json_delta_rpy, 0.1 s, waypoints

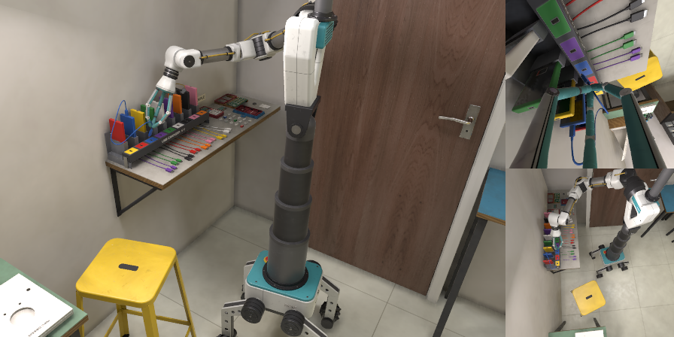R 627 -48 956, 20 44 -88, -46 83 31, 0, tips 0 -1 199, 5 4 201, -5 4 201. Base. Camera -278 1327 1737, 27 -81 -52, -94 -34 4

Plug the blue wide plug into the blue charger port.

{"arm": {"position": {"x": 1.3, "y": 0.3, "z": -6.8}, "rotation": {"roll": 1.1, "pitch": -0.3, "yaw": 0.8}, "grip": 0.22, "thumb": {"thumb_x": 0.0, "thumb_y": 20.9, "thumb_z": -9.6}, "index": {"index_x": -29.3, "index_y": -18.7, "index_z": -16.8}, "middle": {"middle_x": 30.5, "middle_y": -18.6, "middle_z": -16.9}}, "base": {"forward": 0.3, "left": 0.5, "turn_left": 0.0}}
